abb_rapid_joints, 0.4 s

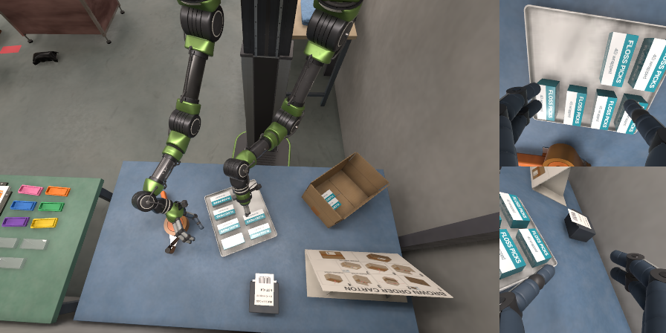R joints 15 41 47 -138 101 140, 750 -206 967, 55 75 -36, 70 -17 70, 68, tips 0 -44 146, 12 42 147, -12 42 147. L joints -32 24 84 -31 -85 -121, 591 -40 921, 0 -9 -100, 87 50 -4, 102, tips 0 60 145, 12 -59 147, -12 -59 147. Torso joints 663. Base. Camera 863 56 1910, -41 -8 -91, -12 99 -3
T_ROB_R: MoveAbsJ [15.5,41.3,47.0,-138.2,100.8,139.6], vmax, fine, tool0;
T_ROB_R: g_MoveTo 68.2;
T_ROB_R: Set_thumb [0.0,-43.6,145.5];
T_ROB_R: Set_index [11.5,41.6,147.1];
T_ROB_R: Set_middle [-11.5,41.8,146.9];
T_ROB_L: MoveAbsJ [-31.7,24.0,84.2,-30.7,-85.5,-120.5], vmax, fine, tool0;
T_ROB_L: g_MoveTo 101.9;
T_ROB_L: Set_thumb [0.0,60.2,145.2];
T_ROB_L: Set_index [11.5,-59.0,146.7];
T_ROB_L: Set_middle [-11.5,-58.6,146.7];
Set_torso [662.7];
Set_base [0.0,0.0,0.0];

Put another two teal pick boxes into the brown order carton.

T_ROB_R: MoveAbsJ [15.5,41.2,47.0,-138.2,100.8,139.6], vmax, fine, tool0;
T_ROB_R: g_MoveTo 68.8;
T_ROB_R: Set_index [11.5,42.0,147.1];
T_ROB_R: Set_middle [-11.5,41.4,147.0];
T_ROB_L: MoveAbsJ [-40.6,32.5,64.5,-35.0,-77.1,-107.7], vmax, fine, tool0;
T_ROB_L: g_MoveTo 102.0;
T_ROB_L: Set_thumb [0.0,60.4,145.2];
T_ROB_L: Set_index [11.5,-59.2,146.7];
T_ROB_L: Set_middle [-11.5,-58.9,146.6];
Set_base [-0.1,0.0,0.0];
